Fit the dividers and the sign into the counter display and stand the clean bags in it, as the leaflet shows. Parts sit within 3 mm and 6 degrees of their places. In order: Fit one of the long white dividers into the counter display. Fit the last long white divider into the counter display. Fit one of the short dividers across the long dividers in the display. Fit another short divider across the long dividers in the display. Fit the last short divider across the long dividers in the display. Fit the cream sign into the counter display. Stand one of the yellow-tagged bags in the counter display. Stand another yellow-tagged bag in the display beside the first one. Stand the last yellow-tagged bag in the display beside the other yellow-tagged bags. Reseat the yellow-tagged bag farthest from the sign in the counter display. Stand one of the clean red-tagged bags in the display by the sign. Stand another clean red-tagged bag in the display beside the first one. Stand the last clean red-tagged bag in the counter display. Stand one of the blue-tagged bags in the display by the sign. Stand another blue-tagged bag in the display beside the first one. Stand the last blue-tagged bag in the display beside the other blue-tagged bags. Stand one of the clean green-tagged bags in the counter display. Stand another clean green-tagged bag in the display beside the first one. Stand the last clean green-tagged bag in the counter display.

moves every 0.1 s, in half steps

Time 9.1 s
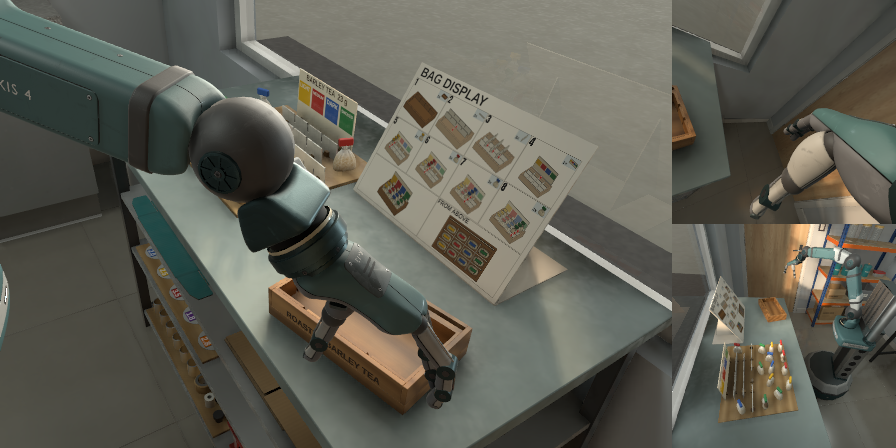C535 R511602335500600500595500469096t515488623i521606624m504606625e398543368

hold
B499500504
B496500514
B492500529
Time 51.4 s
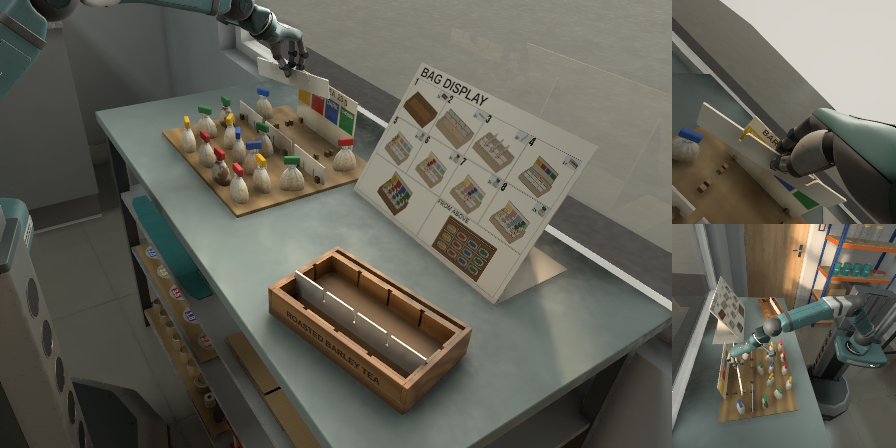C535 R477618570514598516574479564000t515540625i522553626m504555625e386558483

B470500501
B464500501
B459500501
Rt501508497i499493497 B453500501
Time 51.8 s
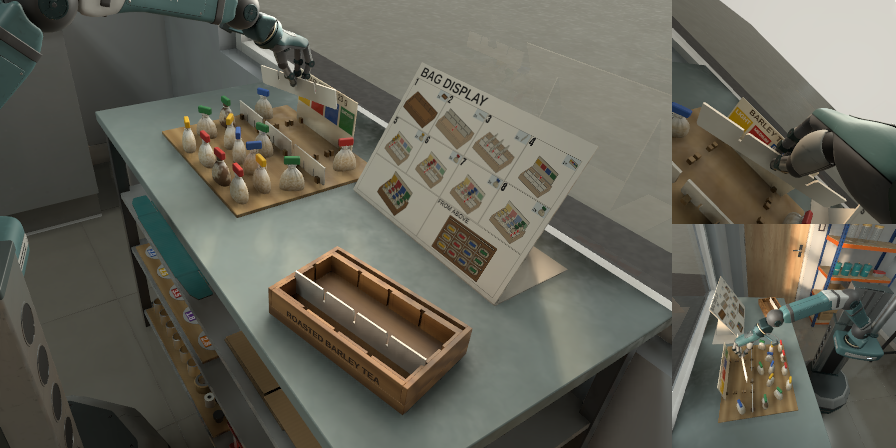C535 R480618557514598516574479564000t515540625i522553626m504555625e390558468

B448500501
B444500501
B440500501
B436500501
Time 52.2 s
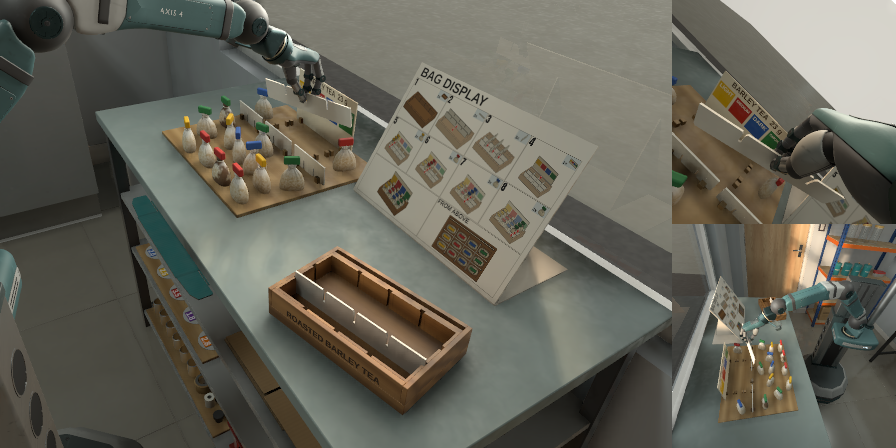C535 R488618532514598516573479565000t515539625i521552625m504555625e397558446

B433500501
B431500501
B429500501
B428500501
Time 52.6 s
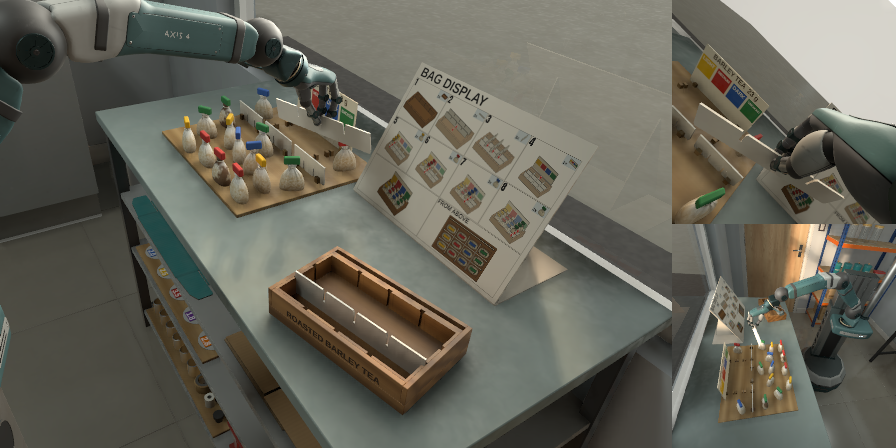C535 R496618503514598516573479565000t515539625i521552625m504555625e406558418

B426500501
B426500501
B425500502
B426500502
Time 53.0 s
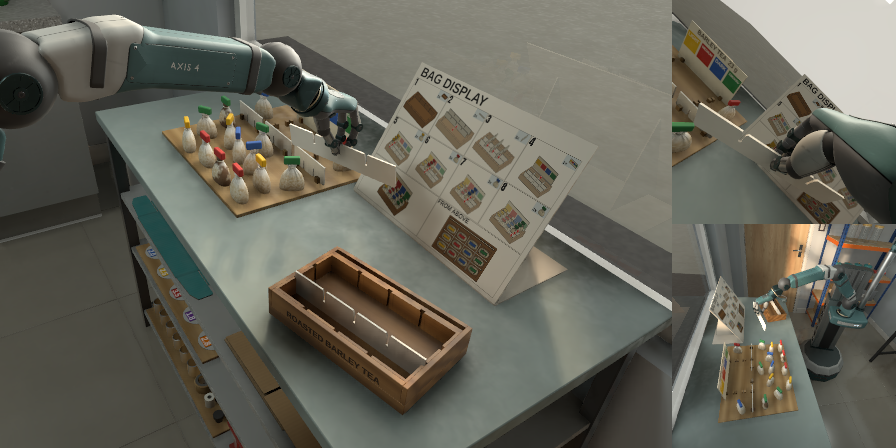C535 R505618473513598516573479565000t515539625i521552625m504555625e415558387

B428500501
B429500501
B431500501
B434500501
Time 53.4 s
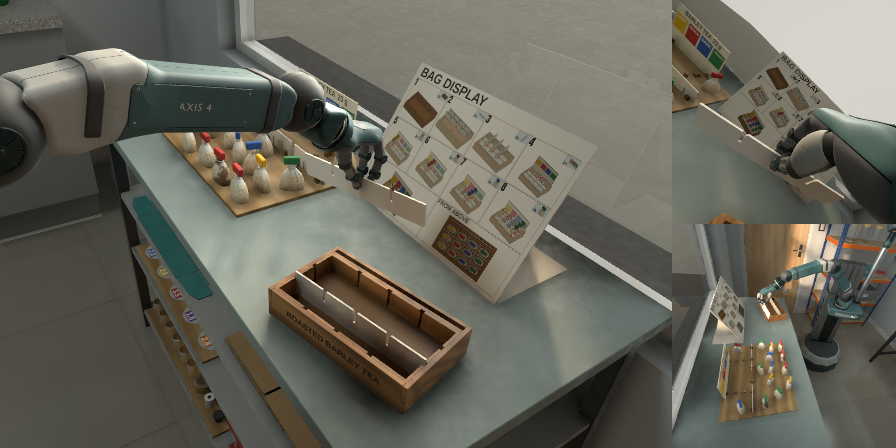C535 R514618445513598516573479565000t515539625i521552625m504555625e424558358

B438500501
B441500501
B445500501
B450500501
